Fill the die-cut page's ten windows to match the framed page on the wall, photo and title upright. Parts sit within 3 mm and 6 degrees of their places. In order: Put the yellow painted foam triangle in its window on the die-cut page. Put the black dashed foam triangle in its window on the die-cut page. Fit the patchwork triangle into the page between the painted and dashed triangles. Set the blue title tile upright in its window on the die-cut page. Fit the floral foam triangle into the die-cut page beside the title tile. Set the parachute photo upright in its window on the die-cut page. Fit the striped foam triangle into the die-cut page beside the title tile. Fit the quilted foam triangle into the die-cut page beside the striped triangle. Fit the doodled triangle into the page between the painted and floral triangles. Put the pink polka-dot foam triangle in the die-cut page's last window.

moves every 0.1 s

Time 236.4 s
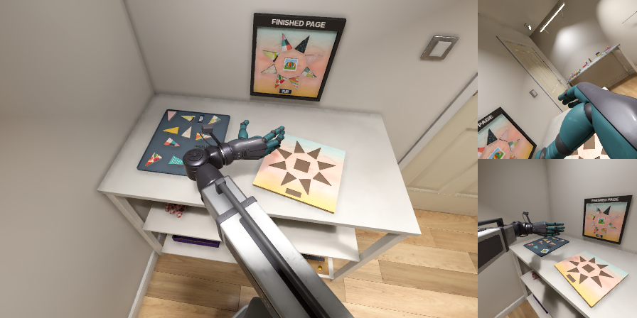C552 R520624376544510589590488458093t515490622i521603619m504605623r487605619l472601598e487624322

R502500500
Rm500499500
Ri498500500m500485501r500493502l500498501
R501500501i496500500m500461494r500464501l501481507
Ri495500500m501442477r501442485l504457503
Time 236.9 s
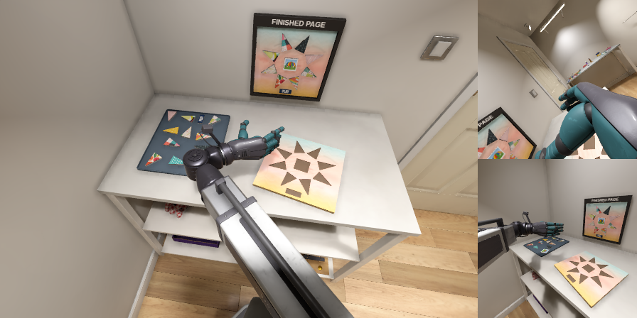C552 R520624376544510589590488458086t515490622i519603619m504579622r487584623l472591603e487625322

Rm502448466r503438464l509439482
Rm502469470r504460461l509451468
Ri499500500r503483471
Rm501497493r501496487l503492483
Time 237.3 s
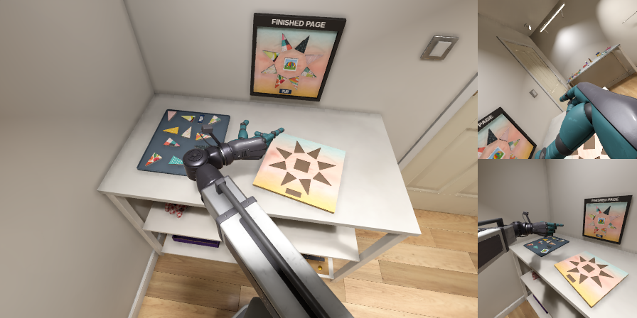C552 R520624376544510589590488458065t515490622i516603619m506537589r491532582l480534575e487625322

Rl502498494
Rr500499498 B500502500
Rr500499498l501500498 B499508500
Rl501500499 B497516500
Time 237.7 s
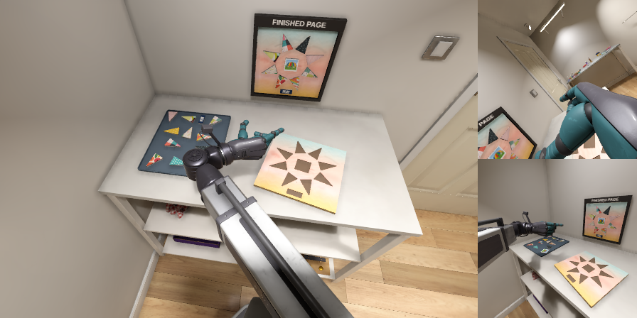C552 R520626377543510590590488458065t515490622i516603619m506537587r491531579l481532571e487627322

Rr500500499 B495524500
B494531500
B494537500
B493543500
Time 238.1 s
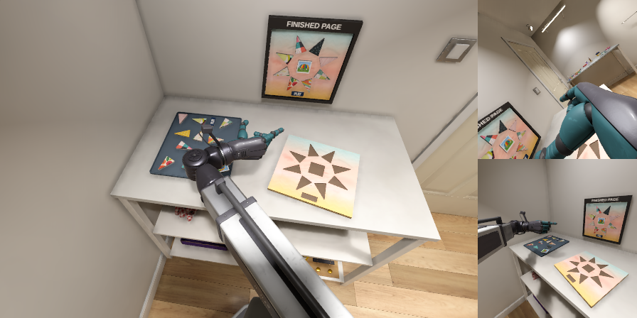C553 R517625375543510589590488458065t515490622i516603619m506537587r491531578l482532571e486626320

B492547500
B491549500
B491551500
B491551500
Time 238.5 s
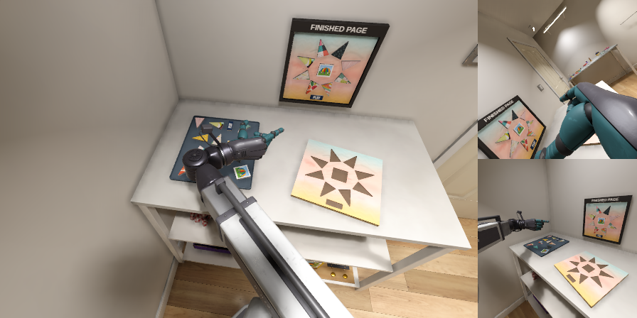C551 R518623380542510590590488459065t515490622i516603619m506537587r491531578l482532571e487624325

B491550500
B492548499
R502499500 B492544499
B493539500
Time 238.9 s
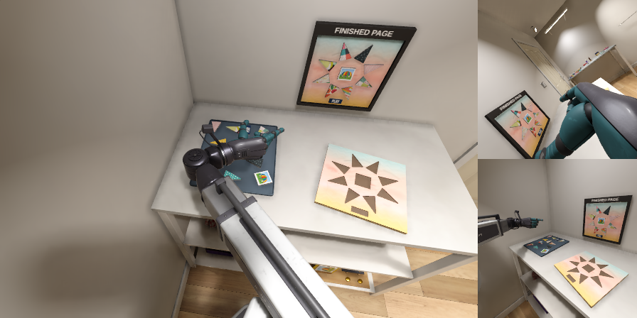C552 R518624379543510590590487458065t515490622i516603619m506537587r491531578l482532571e488625323

B494534500
B495527500
B497519500
B498512500
